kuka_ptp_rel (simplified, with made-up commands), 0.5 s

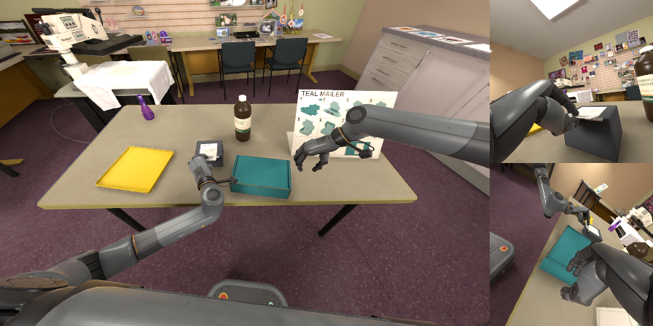R joints 77 78 -82 106 127 -52 -54, 532 -186 848, -5 1 -100, 11 99 0, 32, tips 17 23 123, 26 71 125, 6 71 125, -15 72 121. L joints 10 39 -50 102 -57 -80 130, 574 217 804, 81 14 -56, -35 -64 -68, 0, tips 17 -36 123, 24 -52 125, 6 -44 75, -13 -40 67. Torso joints 557. Base. Head 6 49. Camera 128 7 1309, 66 6 -75, 10 -100 0

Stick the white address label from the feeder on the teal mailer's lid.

R: PTP_REL {A1 0.01, A2 0.06, A3 0.00, A4 0.07, A5 0.00, A6 0.02, A7 0.01}
L: PTP_REL {A1 -0.02, A2 0.01, A3 0.00, A4 0.05, A5 -0.02, A6 -0.02, A7 -0.01}
L: SET_thumb({thumb_x 0.8, thumb_y -6.5, thumb_z -2.1})
L: SET_index({index_x -0.6, index_y 7.2, index_z -2.8})
L: SET_middle({middle_x 0.0, middle_y -0.1, middle_z -3.7})
L: SET_ring({ring_x -0.1, ring_y 0.0, ring_z -3.6})
